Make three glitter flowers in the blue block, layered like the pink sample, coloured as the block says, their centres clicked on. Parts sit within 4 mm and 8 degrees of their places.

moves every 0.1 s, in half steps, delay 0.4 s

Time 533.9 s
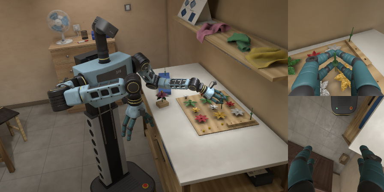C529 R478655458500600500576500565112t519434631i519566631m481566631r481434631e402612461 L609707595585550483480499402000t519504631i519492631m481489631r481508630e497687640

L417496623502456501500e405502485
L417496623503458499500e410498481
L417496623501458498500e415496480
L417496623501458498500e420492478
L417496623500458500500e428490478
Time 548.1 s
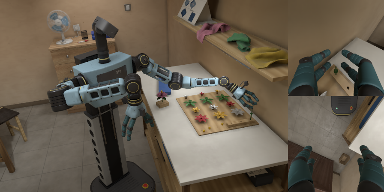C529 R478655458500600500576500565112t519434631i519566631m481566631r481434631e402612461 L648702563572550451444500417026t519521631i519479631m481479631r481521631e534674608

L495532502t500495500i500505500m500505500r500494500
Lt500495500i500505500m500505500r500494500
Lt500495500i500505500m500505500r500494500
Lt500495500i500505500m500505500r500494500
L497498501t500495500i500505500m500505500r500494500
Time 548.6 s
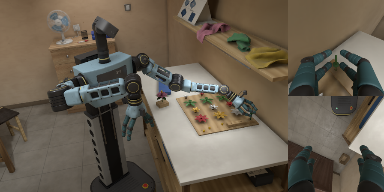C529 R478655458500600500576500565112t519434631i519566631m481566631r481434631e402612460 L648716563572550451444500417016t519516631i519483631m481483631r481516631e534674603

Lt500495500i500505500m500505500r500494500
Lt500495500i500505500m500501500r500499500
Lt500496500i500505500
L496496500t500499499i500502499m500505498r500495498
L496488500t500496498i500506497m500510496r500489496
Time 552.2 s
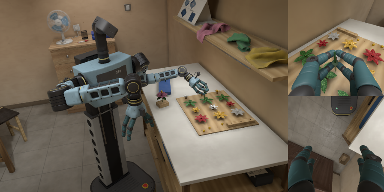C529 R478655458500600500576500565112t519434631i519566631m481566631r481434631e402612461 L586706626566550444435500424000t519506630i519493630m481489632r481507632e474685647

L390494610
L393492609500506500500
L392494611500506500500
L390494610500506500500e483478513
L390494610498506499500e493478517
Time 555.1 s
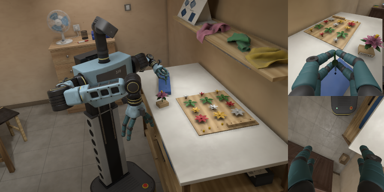C529 R478655458500600500576500565112t519434631i519566631m481566631r481434631e402612461 L524703689559550436426500432000t519506630i519493630m481489632r481507632e457668657

L497512501
L497526501
L496534503
L496536503
L497526501
L497518501
L498510499
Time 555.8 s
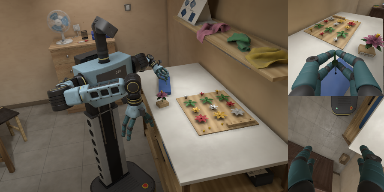C529 R478655458500600500576500565112t519434631i519566631m481566631r481434631e402612461 L524705689559550436426500432000t519506630i519493630m481489632r481507632e458668657

L498506499
L498506499
L498508499
L497512501
L497516501
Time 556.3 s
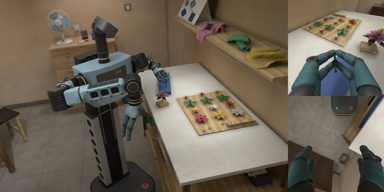C529 R478655458500600500576500565112t519434631i519566631m481566631r481434631e402612461 L524710690559550436426500432000t519506630i519493630m481489632r481507632e460669657

L496524500
L497530498
L497530498
L498526499
hold
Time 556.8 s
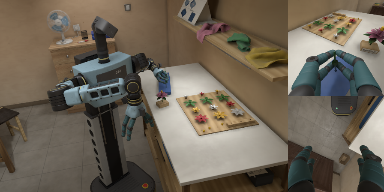C529 R478655458500600500576500565112t519434631i519566631m481566631r481434631e402612461 L524712690559550436426500432000t519506630i519493630m481489632r481507632e461670657

hold
hold
hold
hold
Lt500502500i500499500m500503498r500498498
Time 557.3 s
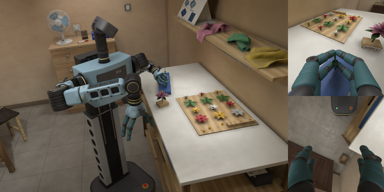C529 R478655458500600500576500565112t519434631i519566631m481566631r481434631e402612461 L523717690559550436426500432000t519506630i519493630m481489632r481507632e463671657

Lt500510500i500492500m500495499r500507499
Lt500514501i500487501m500490500r500513500
Li500488501m500490500r500513500
Lr500508500
hold
Lt500501500m500499500
L496498503
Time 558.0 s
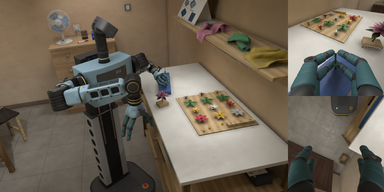C529 R478655458500600500576500565112t519434631i519566631m481566631r481434631e402612461 L523718690559550436426500432017t519517631i519484631m481483631r481515631e463671657

L485488514
L473474528
L466446531502496501500
L472420521504490505500
L495404488507480508500
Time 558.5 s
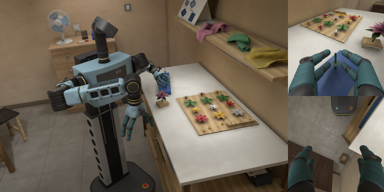C529 R478655458500600500576500565112t519434631i519566631m481566631r481434631e402612461 L523717690559550436426500432025t519521631i519479631m481479631r481521631e463670657

L521406450510472510500t500505500i500495500m500495500r500505500
L546436418511464513500t500517500i500483500m500483500r500517500e412544420
L560470398511460513500t500517500i500483500m500483500r500517500e433564407
L566502390510456515500e451568404
L571520391510456515500
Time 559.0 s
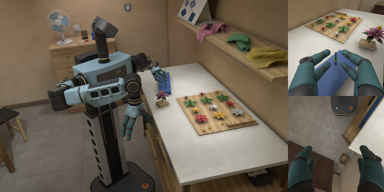C529 R478655458500600500576500565112t519434631i519566631m481566631r481434631e402612461 L520706693561553441431500428026t519521631i519479631m481479631r481521631e453667655

L571528391507456516500
L571530391507456516500
L571530391507456516500r500501500
L573530392506456517500
L573530392505456516500e514530467
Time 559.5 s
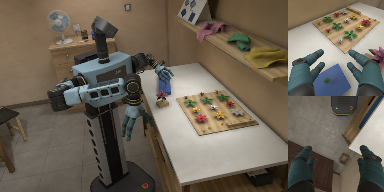C529 R478655458500600500576500565112t519434631i519566631m481566631r481434631e402612461 L530702677567564462450500413060t519538632i519462632m481462631r481537631e443676641

L572530393504456518500
L571530395502456517500
L570530397501456519500
L569528401501456519500
L566528407499458518500
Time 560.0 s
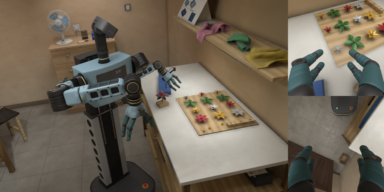C529 R478655458500600500576500565112t519434631i519566631m481566631r481434631e402612461 L546710654565575487481500402061t519539631i519461631m481461631r481539631e442684630

L553520426499466513500
L538514445500474509500
L520506468
L509502484501492503500
hold
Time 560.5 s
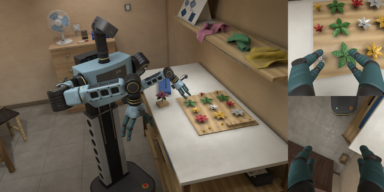C529 R478655458500600500576500565112t519434631i519566631m481566631r481434631e402612461 L558716636557582504507500400061t519539631i519461631m481461631r481539631e455693624

hold
hold
hold
hold
hold
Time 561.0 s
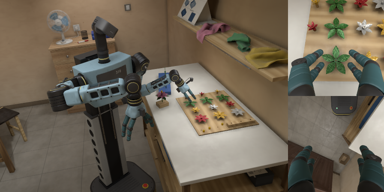C529 R478655458500600500576500565112t519434631i519566631m481566631r481434631e402612461 L563718629552585510519500402061t519539631i519461631m481461631r481539631e463697620

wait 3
L497516501
L499532502
L499546502
L496548503
L496538503
L497524501t500494500i500506500m500506500r500494500
L497512501t500488500i500512500m500512500r500488500
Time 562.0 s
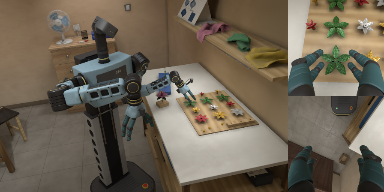C529 R478655458500600500576500565112t519434631i519566631m481566631r481434631e402612461 L563722629552585510519500402061t519539631i519461631m481461631r481539631e462697619

L499506502t500488500m500512500r500488500
Lt500497499i500504499m500504499r500495499
Lt500500499i500502499m500503499r500497499
hold
hold
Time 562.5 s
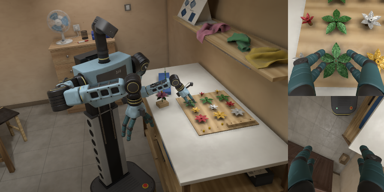C529 R478655458500600500576500565112t519434631i519566631m481566631r481434631e402612461 L563727629552585510519500402043t519529632i519470632m481469632r481531631e460697618

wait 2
L498500499
L498498499
L498490499
L497480501
L499472502e507498513
L497470501
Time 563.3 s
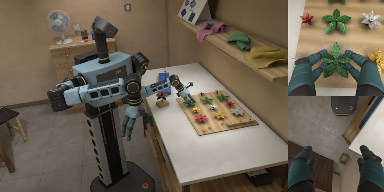C529 R478655458500600500576500565112t519434631i519566631m481566631r481434631e402612461 L563727629552585510519500402041t519529631i519472631m481470631r481531631e460697618

L499478502
hold
L499494502
hold
hold
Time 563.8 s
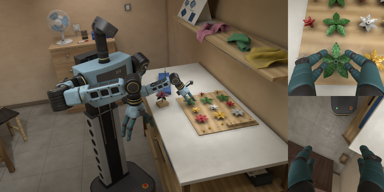C529 R478655458500600500576500565112t519434631i519566631m481566631r481434631e402612461 L563723629552585510519500402041t519529631i519472631m481470631r481530631e461697619

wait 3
L489490524497494501500
L479480550497488501500
L466468584497478501500
L457458609499470502500
L450452626499466502500e491488529
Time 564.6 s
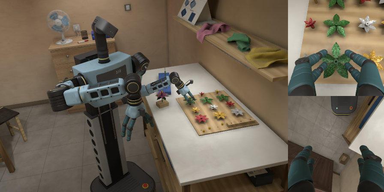C529 R478655458500600500576500565112t519434631i519566631m481566631r481434631e402612461 L563722629552585510519500402041t519529631i519472631m481470631r481530631e461697620

L448450634501464503500e494486536
L447448635501464503500e496484539
L447448635501462503500e502484540
L447448635501462503500e506484542
L444448636501462503500e509482544
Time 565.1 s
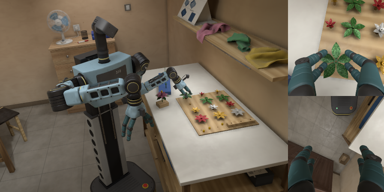C529 R478655458500600500576500565112t519434631i519566631m481566631r481434631e402612461 L557716645550585516533499405041t519529631i519472631m481470631r481530631e459695622

L444450636499462502500e512480548
L444452636500462500500e514478549
L445464639500462500500e513476546
L443474642501460503500e513474546
L443486642501460503500e514474545
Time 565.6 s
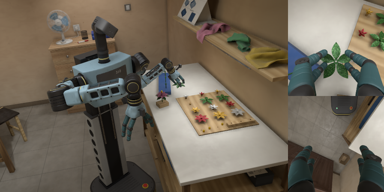C529 R478655458500600500576500565112t519434631i519566631m481566631r481434631e402612461 L547707671543586527555499416041t519529631i519472631m481470631r481530631e460692631

L440492643501460503500e516472546
L440498643500460500500e518470545
L440500643500460500500e520466546
L442506640502460501500
L443510633501462503500
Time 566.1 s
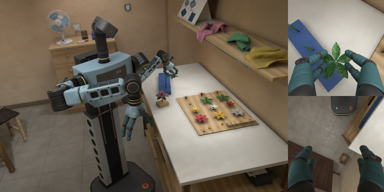C529 R478655458500600500576500565112t519434631i519566631m481566631r481434631e402612461 L535700702532587536576499435041t519529631i519472631m481470631r481530631e463686642

L453512609501470503500
L464512581502476501500
L477508549
hold
L493502508
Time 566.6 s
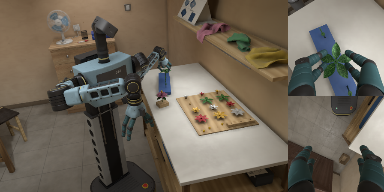C529 R478655458500600500576500565112t519434631i519566631m481566631r481434631e402612461 L524701729521588542590499457041t519529631i519472631m481470631r481530631e468679651

hold
hold
hold
hold
hold
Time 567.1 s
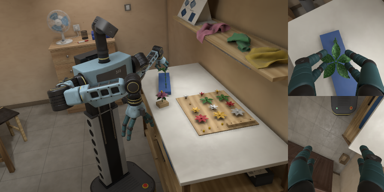C529 R478655458500600500576500565112t519434631i519566631m481566631r481434631e402612461 L520702737518588544593499464041t519529631i519472631m481470631r481530631e469677653

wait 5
L505498519499500502500
L515498543
L524500571
L530500586
L528500577
L521498560
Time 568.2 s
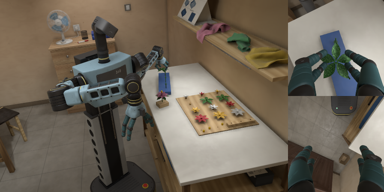C529 R478655458500600500576500565112t519434631i519566631m481566631r481434631e402612461 L521702739517588545593500464041t519529631i519472631m481470631r481530631e470677653

L513500535
L505500516
L502504505
hold
L497508501
